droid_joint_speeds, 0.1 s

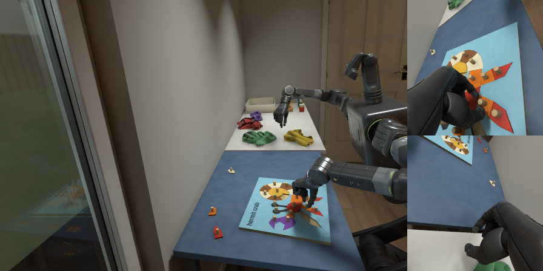R joints 117 89 -96 98 122 -78 -54, 419 -421 154, 0 0 -100, 46 89 1, 12, tips 15 28 124, 15 66 126, 6 43 74, -10 40 66, -22 40 59. L joints 112 94 -113 131 104 -49 -38, 342 281 42, 3 -2 -100, -41 91 -3, 11, tips 15 -29 124, 15 -66 125, 7 -44 66, -10 -41 59, -21 -40 54. Torso joints 174. Base. Camera 441 1207 639, 29 -91 -30, -96 -27 -11

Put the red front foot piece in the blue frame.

[0.00, 0.00, 0.00, 0.00, 0.00, 0.00, 0.00, 0.88, 0.000, 0.000, 0.000, 0.000, 0.000, 0.000, 0.000, 0.000, 0.000, 0.000, 0.000, 0.000, 0.000, 0.000, 0.000, 0.05, 0.00, 0.19, -0.10, -0.29, 0.03, 0.78, 0.88, 0.000, 0.000, 0.000, 0.000, 0.000, 0.000, 0.000, 0.000, 0.000, -0.003, -0.003, 0.016, 0.000, 0.000, 0.000, 0.000, 0.000, 0.000, 0.00]
